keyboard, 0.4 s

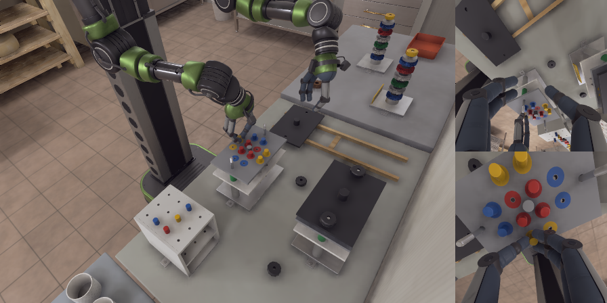R -16 623 647, -4 100 -3, -86 -5 -51, 2, tips 0 -10 144, 12 10 146, -12 9 146. L 204 546 691, -20 98 -9, 25 -4 -97, 43, tips 0 31 145, 12 -29 147, -12 -29 146. Base. Camera 800, -6 73 68, 100 9 0

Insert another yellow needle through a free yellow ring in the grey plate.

R> f1 thumb 0 -8 3 index 0 7 3 middle 0 4 2
